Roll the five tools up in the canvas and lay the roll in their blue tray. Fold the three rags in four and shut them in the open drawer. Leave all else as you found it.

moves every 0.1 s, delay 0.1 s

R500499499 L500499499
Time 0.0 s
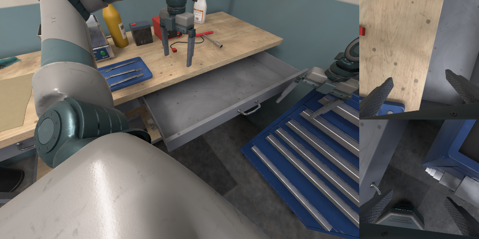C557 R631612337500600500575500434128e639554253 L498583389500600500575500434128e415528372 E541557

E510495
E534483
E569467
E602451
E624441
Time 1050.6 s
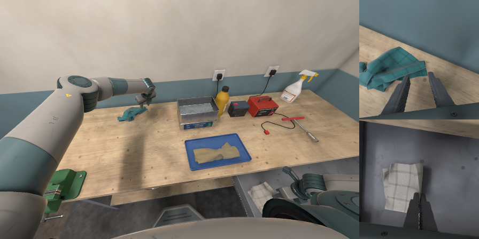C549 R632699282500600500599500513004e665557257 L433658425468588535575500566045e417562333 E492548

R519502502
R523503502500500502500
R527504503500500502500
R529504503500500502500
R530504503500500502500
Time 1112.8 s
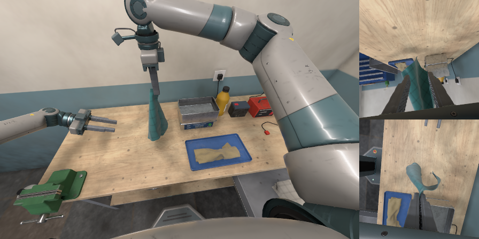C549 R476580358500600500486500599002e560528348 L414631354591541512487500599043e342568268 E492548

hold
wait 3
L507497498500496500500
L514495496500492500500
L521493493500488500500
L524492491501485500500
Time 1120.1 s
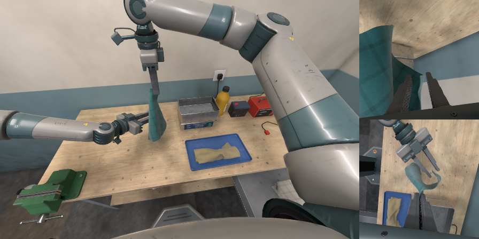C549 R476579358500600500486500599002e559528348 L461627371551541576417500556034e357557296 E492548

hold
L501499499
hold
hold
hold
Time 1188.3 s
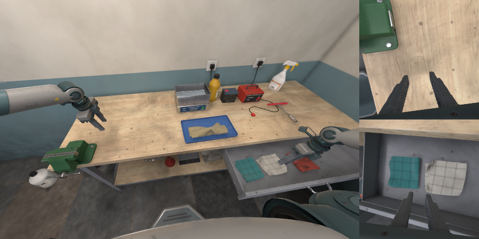C549 R645671319479598497597521513030e665549256 L386643366498599514486486598050e349549285 E492548

Re501509495 Le501500502
hold
Re501509496 Le501499502
hold
Re501509496 Le501500503
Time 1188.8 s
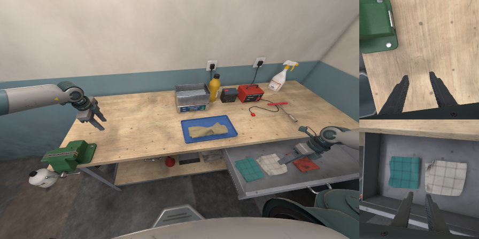C549 R645670319479598498597521513030e665551254 L386643366498599514486486598050e349549285 E492548

hold
Re501508497
hold
Re500509496 Le500502501
hold
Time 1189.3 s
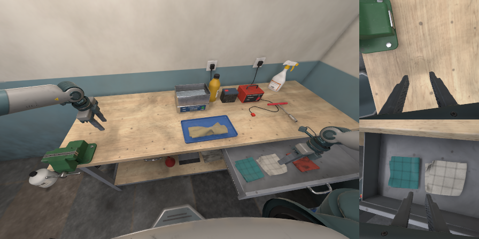C549 R645670319479598497597521513030e665554252 L386643366498599514486486598050e349549285 E492548

Re500510496 Le501500503
hold
Re499510496
Re499510495
Re499513495
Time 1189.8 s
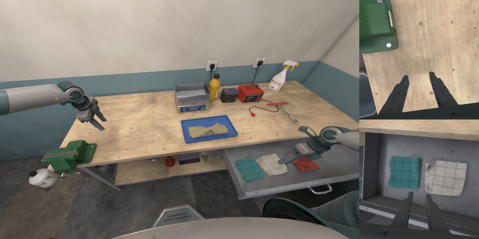C549 R645670319479598497597521513030e666557250 L386643366498599514486486598050e349549285 E492548

hold
Re499512496
hold
Re499515495
Re499514495
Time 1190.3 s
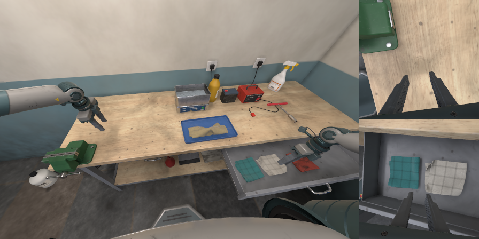C549 R645671319479598497597521513030e665562247 L386644366498599514486486598050e349549286 E492548

Re499515493
Re498517493
Re498517494
Re497520493
Re497520494
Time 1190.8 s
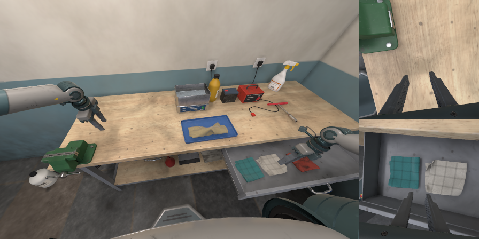C549 R645671319479598497597521513030e665569244 L386643366498599514486486598050e349549285 E492548

Re496522493
Re495524493
Re495522494
hold
hold
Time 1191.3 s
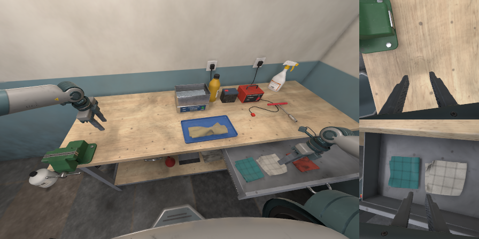C549 R645671319479598497597521513030e663578240 L386643366498599514486486598050e349549286 E492548

hold
hold
R503499491501501499497
R507499482503502498495e495512474
R512499471505504497500e491517456
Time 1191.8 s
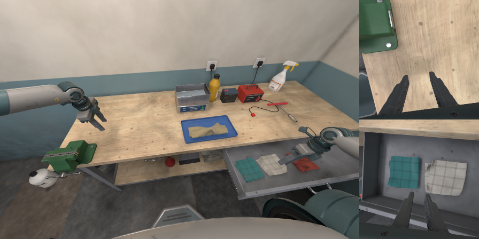C549 R645671318480598498597521513025e663580239 L386643366498599514486486598050e349549285 E492548

R515499464506505497497e487519446
R517498460507506496500e484516443
R518499459507507496497e481514441
R518499459507507496500e478513442
R519499461507507496497
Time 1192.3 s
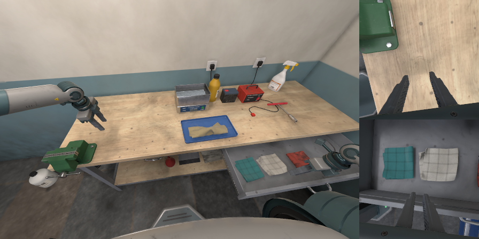C549 R651670305484598507598516508019e657587217 L386643366498599514486486598050e349549286 E492548

R518499464507507495500
R518500469507507495496
R517503474506507495500
R518507478505507495500e485500472
R518513481505508495500e490493478
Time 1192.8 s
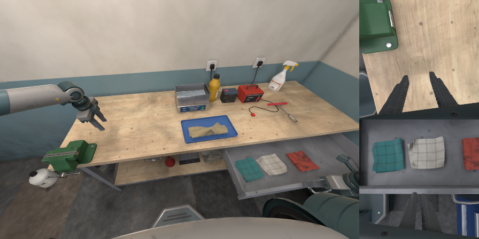C549 R659671291491598518600509499012e648590197 L386643367498599514486486598050e349549286 E492548

R519519483505509495496e494489483
R518525485505509496500e498485488
R517529486505508496495e498492492
R514529489504507496500e496502495
R511529493504505496500e497505498
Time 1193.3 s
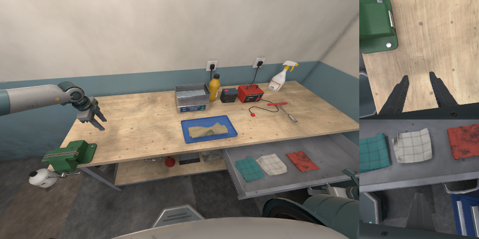C549 R667681284501596526599503486000e645586190 L386643367498599514486486598050e349549286 E492548

R507529498504504497500e500505503
R504530502504502497500e501507506
R501530506505501498500
R500530509505500499500
R499526509505500499500
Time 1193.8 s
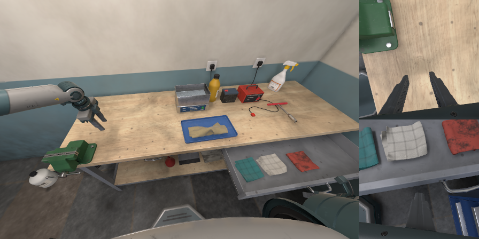C549 R670693285506595532598500482000e644589191 L386643367498599514486486598050e349549286 E492548

R500522507
R499513504
R500506502501500500500
hold
hold
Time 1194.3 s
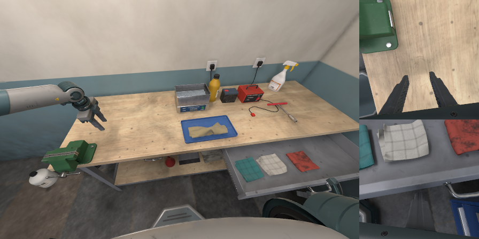C549 R670701287506593535598500482000e643595193 L386643367498599514486486598050e349549286 E492548

hold
R499499500
R499499502500499500500
R499499504
R499499506501498500500
R499499507
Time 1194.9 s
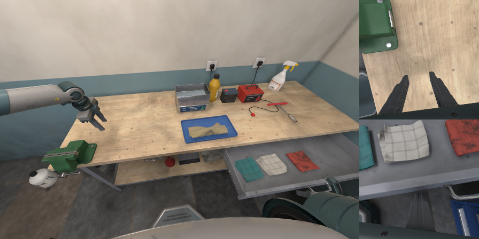C549 R670701288506593535599500483000e644595194 L386643367498599514486486598050e349549286 E492548

R498499508501498500500e500505504
R498499508e500506505
R498499510502498500500e500506505
R498499512503498500500
R497500514503497500500
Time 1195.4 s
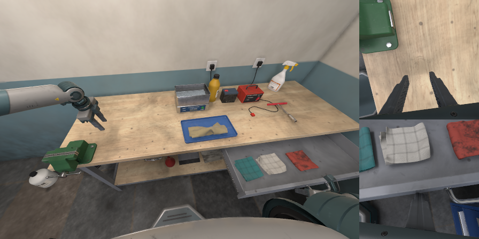C549 R669701292505593537599500486000e644597196 L386643367498599514486486598050e349549287 E492548

R497500515504496499500
R497500516505495499500
R496500517506495500500
R496500518507494500500
R496500519508494500500e497511504
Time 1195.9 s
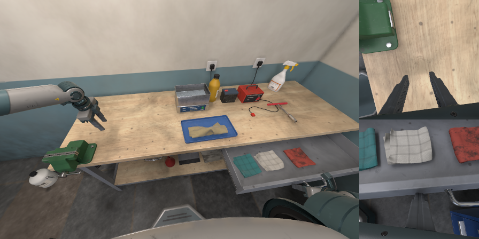C549 R669701297504591541600500491000e645598198 L386643367498599514486486598050e349549286 E492548

R496500520509494499500e493516502
R496500520509494499500e490520501
R496500520509494500500e490520503
R496500519509494500500e490520504
R495500519509494500500e490520504
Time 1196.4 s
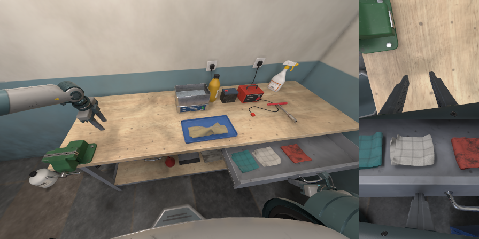C549 R667701305500585553600500500000e642603199 L386643367498599514486486598050e349549286 E492548

R496500519509495500500e491519505
R496500518508495500500e491519506
R496500517507496501500e492518507
R496500517507496501500
R496500517507496501500
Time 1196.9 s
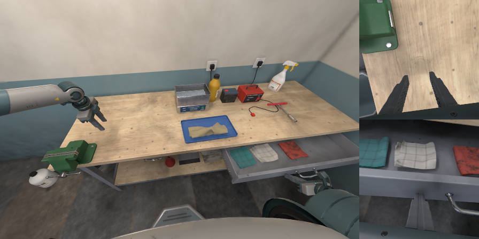C549 R666701313496578562600500507000e639611201 L386643367498599514486486598050e349549286 E492548

R496501517507496501500
R496501516507497501500
R496501516507497501500
R497501516507497501500
R497501517507497501500
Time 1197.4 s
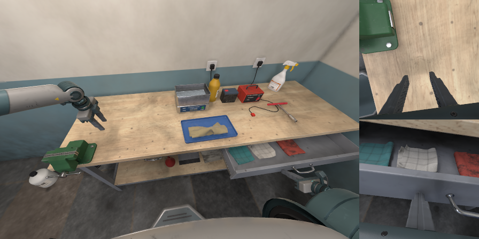C549 R665702319491572569599501512000e635617204 L386643367498599514486486598050e349549286 E492548

R497501517507497501500
R497502516507497500500
R497502515507497500500
R497502514506497501500
R497501514505497501500
